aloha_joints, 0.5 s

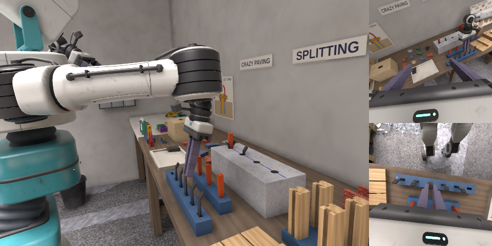R joints 93 40 -100 93 -74 87 -112, 429 -183 115, -25 7 -96, 28 96 0, 13. L joints 29 79 33 138 -70 88 22, 348 256 433, 69 -42 -59, -55 -83 -5, 128. Torso joints 371. Base. Camera 71 -738 399, 53 83 -19, 83 -55 -7
[0.511, 1.376, 0.580, 2.411, -1.222, 1.544, 0.390, 1.00, 1.631, 0.702, -1.751, 1.630, -1.284, 1.527, -1.961, 0.10, 0.371, 0.000, 0.000, 0.000]

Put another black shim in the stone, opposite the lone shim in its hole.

[0.513, 1.378, 0.580, 2.408, -1.220, 1.544, 0.389, 1.00, 1.804, 0.825, -1.735, 1.693, -1.146, 1.531, -1.453, 0.06, 0.370, 0.000, 0.000, 0.000]
